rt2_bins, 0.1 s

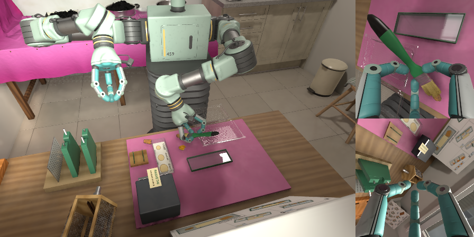R 499 -263 290, 66 7 -74, 72 20 66, 15, tips 0 -18 146, 12 7 145, -12 7 145. L 459 23 42, 28 47 -84, 79 -61 -8, 30, tips 0 24 132, 18 -11 131, -21 -12 131. Base. Camera 1051 -126 688, -73 9 -67, 12 99 1

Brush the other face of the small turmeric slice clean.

0 128 128 128 128 128 128 226 128 127 129 133 130 130 123 131 130 127 128 132 128 128 128 228 128 128 128 128 128 128 128 128 128 128 128 128
